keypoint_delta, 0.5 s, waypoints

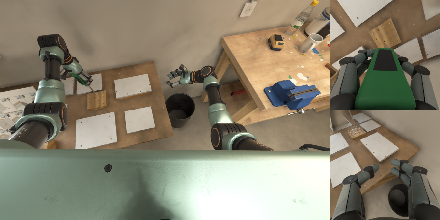R 28 654 503, -77 55 33, 39 0 92, 26, tips 0 -22 146, 12 21 146, -12 21 147. L -448 620 466, -1 100 -1, -95 0 32, 35, tips 0 26 145, 12 -27 146, -12 -26 146. Base. Camera 830, 0 91 42, 100 0 0

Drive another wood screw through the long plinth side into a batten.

R500500500499500495502499504t500501499i500500500m500500500 L512496503514501495487501506t500458476i500534487m500535485 B500500500
